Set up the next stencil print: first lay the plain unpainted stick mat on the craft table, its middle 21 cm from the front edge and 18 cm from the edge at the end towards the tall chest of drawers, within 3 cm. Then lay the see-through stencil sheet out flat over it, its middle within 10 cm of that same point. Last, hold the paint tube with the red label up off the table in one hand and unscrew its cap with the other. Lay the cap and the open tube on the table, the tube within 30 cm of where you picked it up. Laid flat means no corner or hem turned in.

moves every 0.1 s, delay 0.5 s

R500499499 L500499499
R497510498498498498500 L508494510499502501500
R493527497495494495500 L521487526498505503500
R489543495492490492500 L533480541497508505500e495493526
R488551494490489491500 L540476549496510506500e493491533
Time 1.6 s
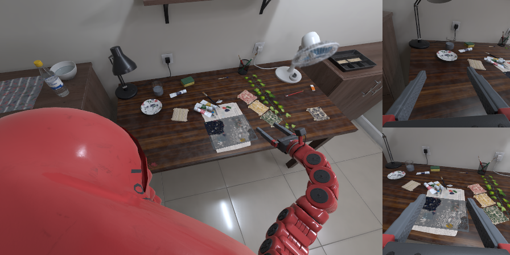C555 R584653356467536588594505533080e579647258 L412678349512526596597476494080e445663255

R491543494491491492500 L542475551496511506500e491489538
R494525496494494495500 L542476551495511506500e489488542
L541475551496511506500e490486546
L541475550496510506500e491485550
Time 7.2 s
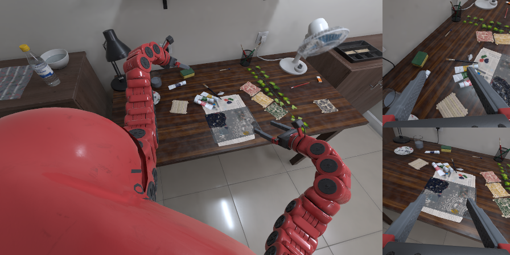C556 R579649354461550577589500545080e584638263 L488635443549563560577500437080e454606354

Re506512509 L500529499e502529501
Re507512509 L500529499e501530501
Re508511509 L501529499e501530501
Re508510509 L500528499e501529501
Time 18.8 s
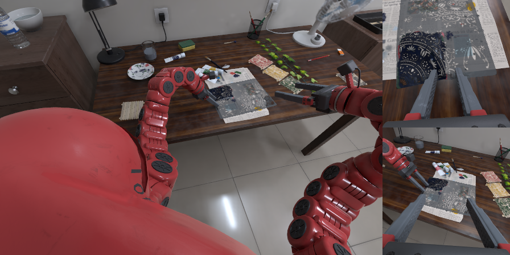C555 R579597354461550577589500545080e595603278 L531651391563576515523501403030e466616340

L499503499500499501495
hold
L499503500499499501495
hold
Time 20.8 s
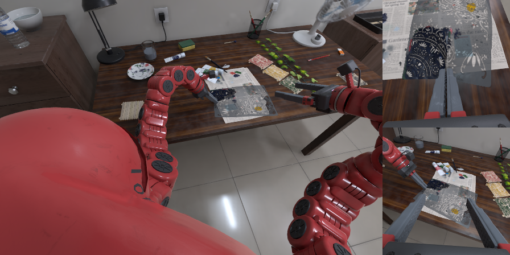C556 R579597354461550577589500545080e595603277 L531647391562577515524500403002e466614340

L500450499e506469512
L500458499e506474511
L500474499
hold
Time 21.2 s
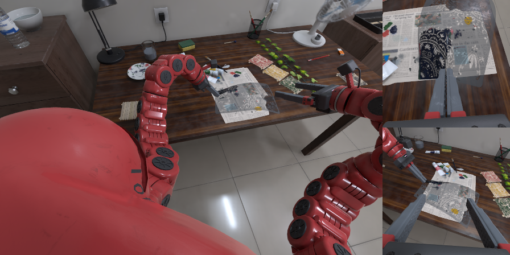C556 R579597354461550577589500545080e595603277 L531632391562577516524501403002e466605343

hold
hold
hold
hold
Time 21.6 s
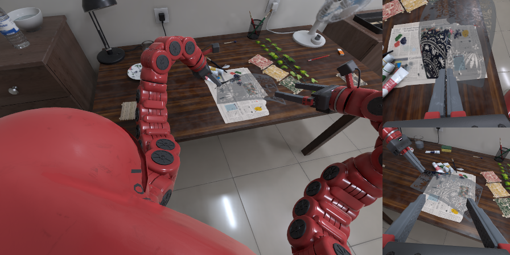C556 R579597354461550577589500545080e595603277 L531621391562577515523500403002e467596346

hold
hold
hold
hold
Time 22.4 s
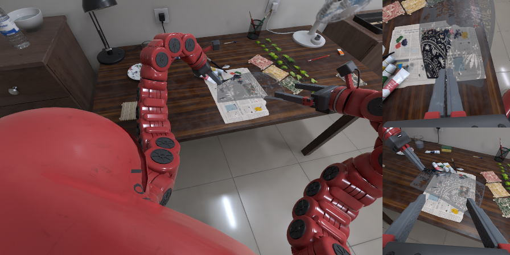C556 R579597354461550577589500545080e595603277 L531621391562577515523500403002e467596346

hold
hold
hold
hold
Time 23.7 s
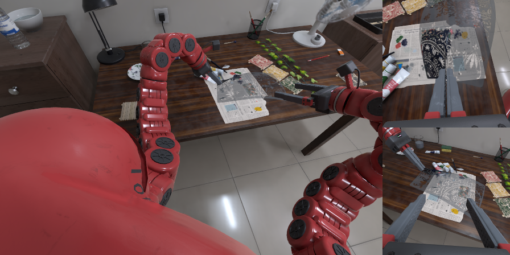C556 R579597354461550577589500545080e595603277 L531621391562577515523500403002e467596346

L434482476498483500500
L434484476497482500500e437487470
L435484475498482500500e439489471
L434485475498482500500
L432487475498482500500
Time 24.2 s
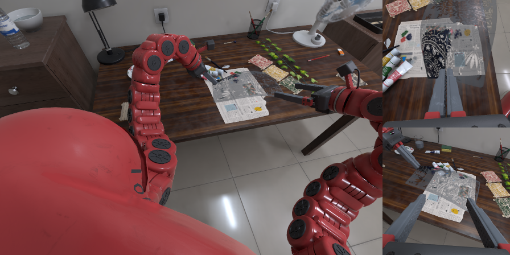C556 R579597354461550577589500546080e595603277 L520617387560577523534502406002e456595341

L432491475498482500500e446487461
L432495475498481500500e449490458
R500499499 L431498474498481501500e452494456
L430499474498481500500e455494453
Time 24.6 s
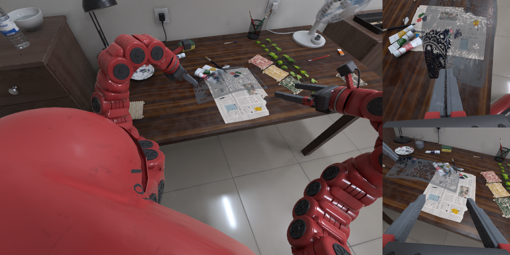C556 R579597354461550577589500546080e595603277 L496612379552578535555501417002e435590331

L430499473498482501500e459494451
L430499474498481500500
L430499474498481500500
L431499474499481501500
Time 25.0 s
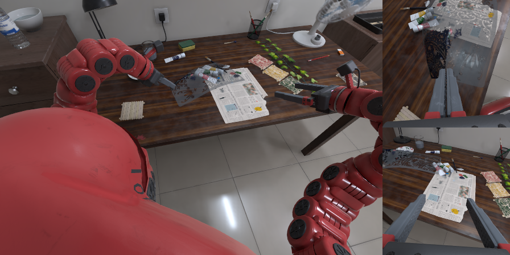C556 R579597354461550577589500546080e595604277 L476611372544578544570500429002e417587316

L431499473499481501500
L431499474499481501500e479500453
L431499474499481501500e482502457
L431502476499481501500e485507462
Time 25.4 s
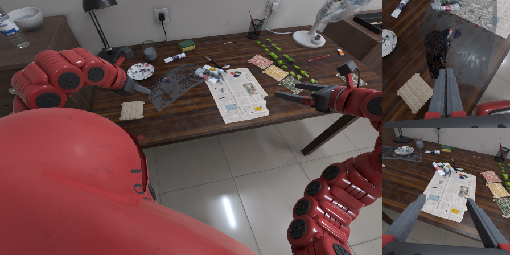C556 R579597354461550577589500546080e595603277 L453610364534579551584499445002e404584299

L434512481499485501500e490514467
L438524488499489501500e494524476
L449539496
Re501500500 L462550500e504542490
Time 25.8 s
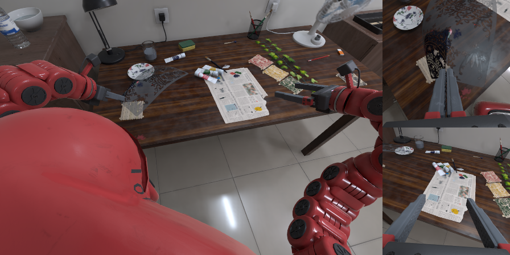C555 R579597354461550577589500545080e595604277 L430611356521580556594500465002e396584282

Re502500500 L487557500e511545490
Re503500500 L511560496500499501500e518546487
L530556493e524539483
L537551491e524533481
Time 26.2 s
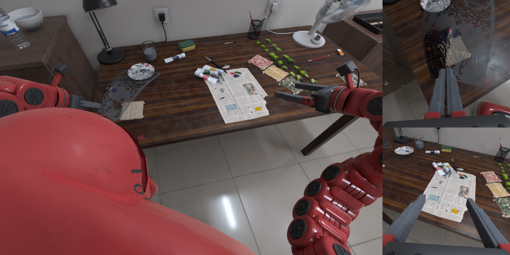C555 R579597354461550577589500545080e595603278 L410617352513581558598499478002e393590273

L533541492e522530488
L525532494e518530495
L516523496e514526497
L511518497500500499540
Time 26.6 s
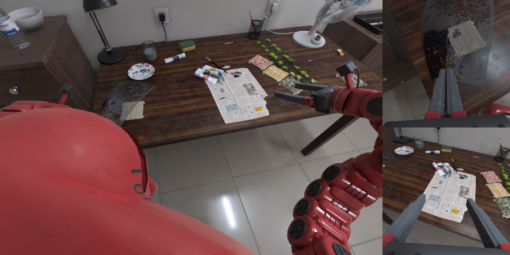C555 R579597354461550577589500545080e596603277 L411639351511581557598501480002e398605269

L506511498500500500540
L503505499500500500540
L502502499500501500540
L501501499500501500536
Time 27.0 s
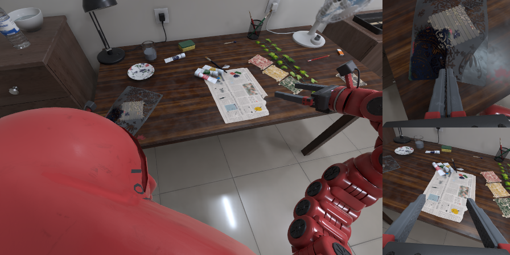C555 R579597354461550577589500545080e596603277 L418650349512581558598500480002e405614265

L501500499
hold
hold
hold
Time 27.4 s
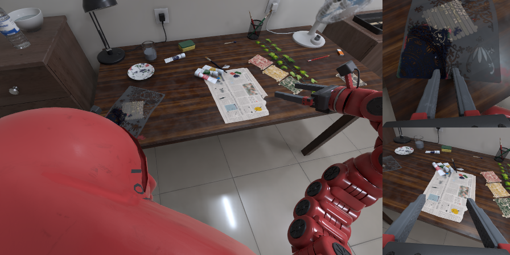C555 R579597354461550577589500545080e596604277 L419652349512581558598500480038e406616264

L500496499
L500490499
L500482500
L500474500e489479505
L500465499e486469505
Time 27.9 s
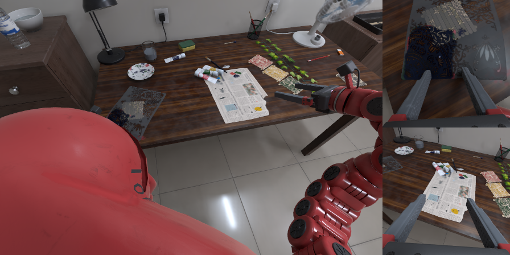C555 R579597354461550577589500545080e596604277 L419652349512581558598500479060e406617264

L500461499
L501469499
L501482499
hold
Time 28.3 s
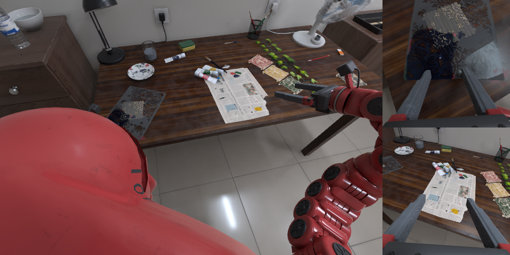C555 R579597354461550577589500545080e596603277 L419647349512581558598500479060e404614265

hold
hold
L504490522505501496506
L508482545509503493500
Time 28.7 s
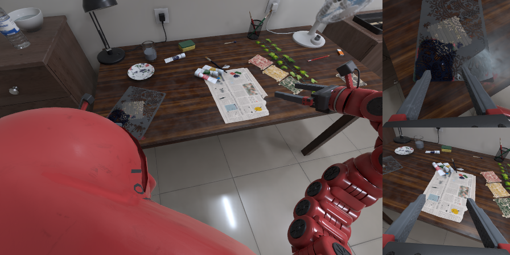C555 R579597354461550577589500545080e596604277 L420637349512581558598500479060e400605267

L512476563513504491500
L513475568514504490500
L514475570514503491500e508513551
L515476570514502491500e511514554
L516479570514501492500
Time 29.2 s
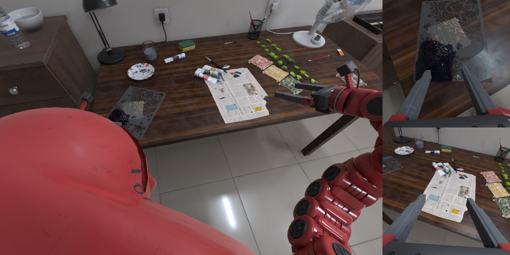C555 R579597354461550577589500545080e596604277 L421635355516578561597498478066e400605271

L516482570514500493500
L518483570514499494500
L519485569514499494500
L523487568514499495500
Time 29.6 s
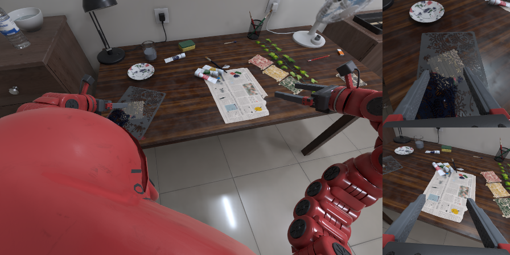C555 R579597354461550577589500545080e596604277 L425628375527568569596491472066e401609289

L525489568514498495500
L528492566514497496500
L532493565514497496500
L537495561514497497500
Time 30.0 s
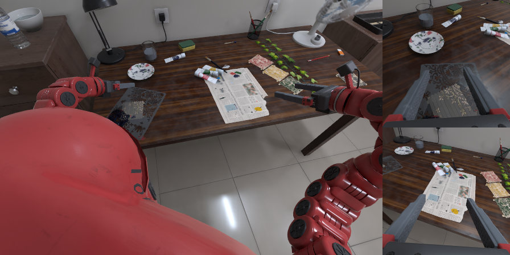C556 R579597354461550577589500545080e596604277 L430622398534554577594486469066e408612306

L541498558513496497500
L546500554513496497500
L549503550513495497500
L554505545512495497500
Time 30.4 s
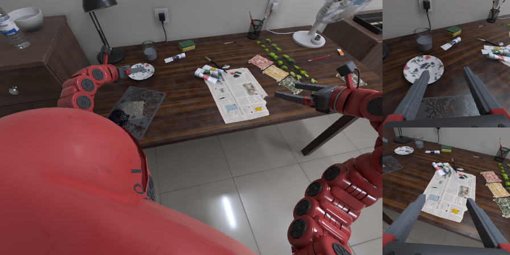C556 R579597354461550577589500545080e596604277 L439619421537540584593484467066e419616322

L557505541512494498500
L560504537511494498500
L562503534510493498500
L564501530510491498500
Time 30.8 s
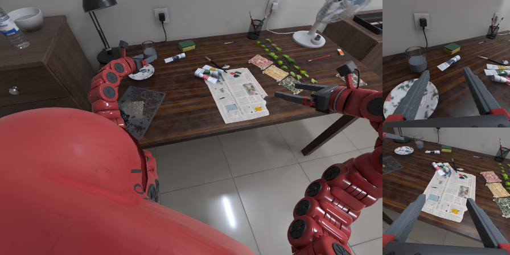C556 R579597354461550577589500545080e596604277 L455618443537524590593485466066e435620335

L565500526508489498500
L565495522507486498500
L563490519506483498500
L554486513504481499500
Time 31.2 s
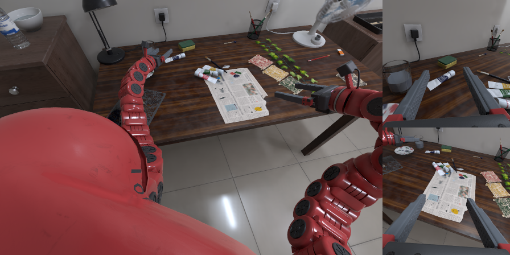C556 R579597354461550577589500545080e595603277 L471620455534513593594486468066e453623343

L542487507501479498500
L529490501496478498500
L520496494492477497500
L514503488488478497500
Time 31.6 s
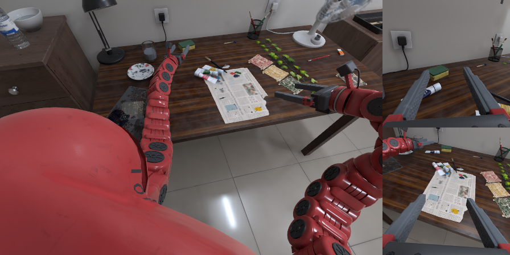C556 R579597354461550577589500545080e595603277 L492619464523504597596486477066e476622348

L510509482484479496500
R499499499 L509514478481481496500
L506516473479483496500
L502518469477485497500
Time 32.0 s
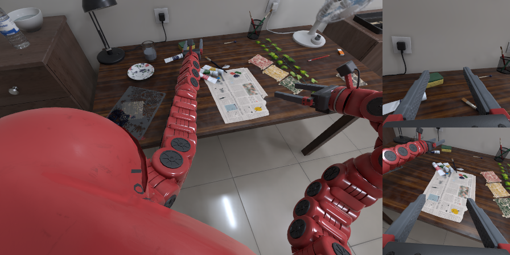C556 R579597354461550577589500545080e595603277 L506615467500503600599483501066e501607349

L500523465475487497500
R500498499 L503527462474490496500
L510532459474493496500
L515531457474496495500
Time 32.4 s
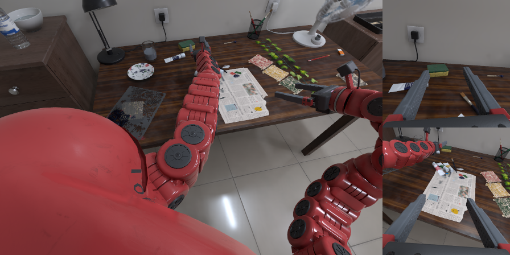C556 R579597354461550577589500545080e595604277 L509619463482518597596480521066e513584352

L518531454474498496500
L516526459477499496500
R499499499 L512516472484500497500
hold
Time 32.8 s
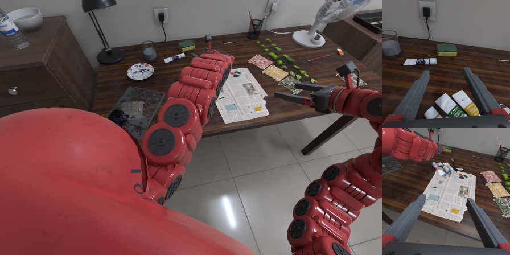C556 R579597354461550577589500545080e595603277 L511627453471542586591484539066e517572352

hold
L499500497499500500500
hold
hold
